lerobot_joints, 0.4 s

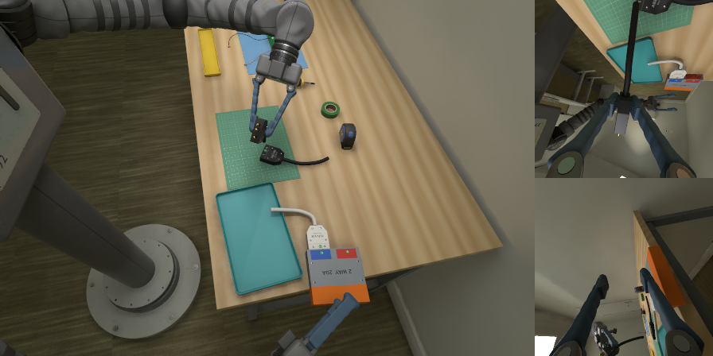R joints 25 30 -18 69 -66 43 -13, 723 -240 896, 75 66 -1, -2 0 -100, 63. L joints 66 40 -56 79 -98 111 73, 546 135 1011, -28 -72 -64, 95 -32 -5, 19. Camera 536 -323 1561, 4 51 -86, 100 0 4
{"right_j1.pos": 25.2, "right_j2.pos": 29.6, "right_j3.pos": -18.2, "right_j4.pos": 69.2, "right_j5.pos": -66.1, "right_j6.pos": 42.9, "right_j7.pos": -12.5, "right_grip.pos": 51, "left_j1.pos": 65.6, "left_j2.pos": 40.0, "left_j3.pos": -56.2, "left_j4.pos": 78.5, "left_j5.pos": -98.4, "left_j6.pos": 110.6, "left_j7.pos": 73.3, "left_grip.pos": 15}

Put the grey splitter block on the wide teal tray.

{"right_j1.pos": 29.5, "right_j2.pos": 22.4, "right_j3.pos": -14.3, "right_j4.pos": 47.7, "right_j5.pos": -62.7, "right_j6.pos": 53.8, "right_j7.pos": -34.3, "right_grip.pos": 51, "left_j1.pos": 57.6, "left_j2.pos": 41.9, "left_j3.pos": -48.8, "left_j4.pos": 82.2, "left_j5.pos": -90.4, "left_j6.pos": 105.2, "left_j7.pos": 76.2, "left_grip.pos": 0}
